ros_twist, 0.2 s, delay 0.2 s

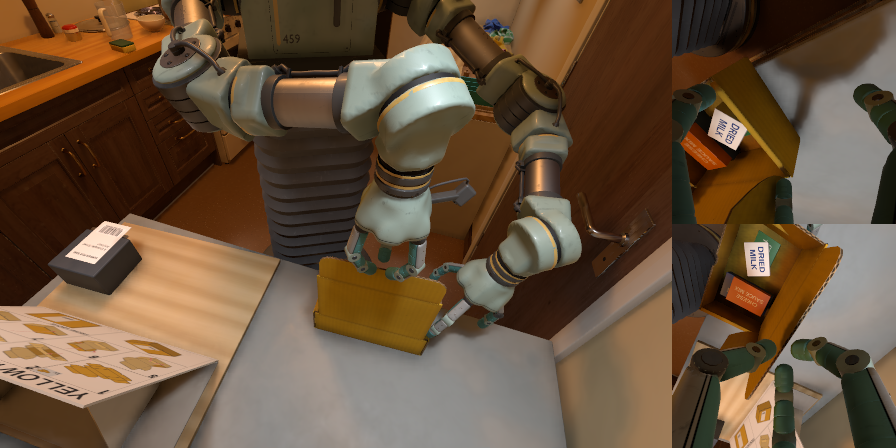R 584 36 287, 0 0 -100, 90 -43 0, 16, tips 0 -17 146, 14 8 146, -14 8 146. L 571 209 83, -12 -25 -96, 41 87 -28, 130, tips 0 73 147, 63 -36 147, -63 -37 147. Base. Camera 838 -88 649, -68 14 -72, 18 98 3

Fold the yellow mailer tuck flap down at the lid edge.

right_twist: {linear: {x: -0.002, y: 0.000, z: 0.001}, angular: {x: 0.00, y: 0.00, z: 0.00}}
right_gripper: {position: 0.001}
right_thumb: {thumb_x: 0.000, thumb_y: 0.000, thumb_z: 0.000}
right_index: {index_x: 0.008, index_y: 0.005, index_z: 0.007}
right_middle: {middle_x: -0.006, middle_y: 0.005, middle_z: 0.009}
left_twist: {linear: {x: 0.000, y: 0.000, z: -0.002}, angular: {x: 0.00, y: 0.00, z: 0.00}}
left_gripper: {position: 0.130}
left_thumb: {thumb_x: 0.000, thumb_y: 0.000, thumb_z: 0.000}
left_index: {index_x: 0.000, index_y: 0.000, index_z: 0.000}
left_middle: {middle_x: 0.000, middle_y: 0.000, middle_z: 0.000}
cmd_vel: {linear: {x: 0.000, y: 0.000}, angular: {z: 0.00}}
